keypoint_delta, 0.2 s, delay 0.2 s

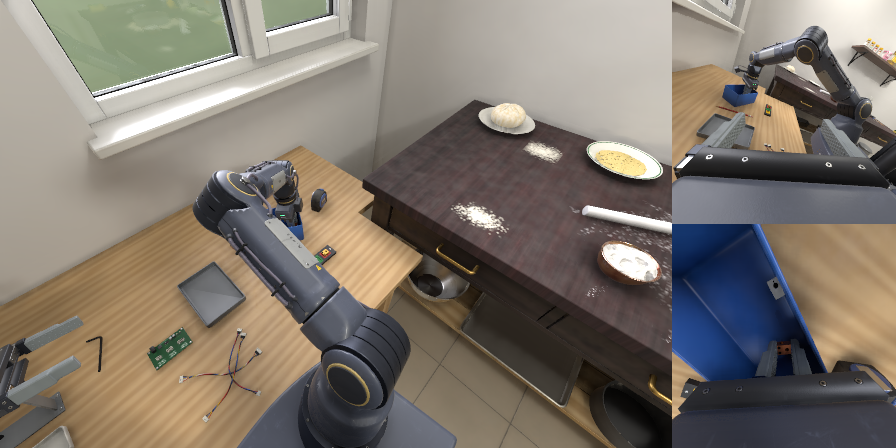R -144 717 635, 6 100 4, 13 -5 99, 19. L -440 484 162, 76 7 65, 62 -37 -69, 110. Camera 1440, 0 75 66, 100 0 0

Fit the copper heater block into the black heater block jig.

R499484499502500519497502482 L500500500500500500500500500
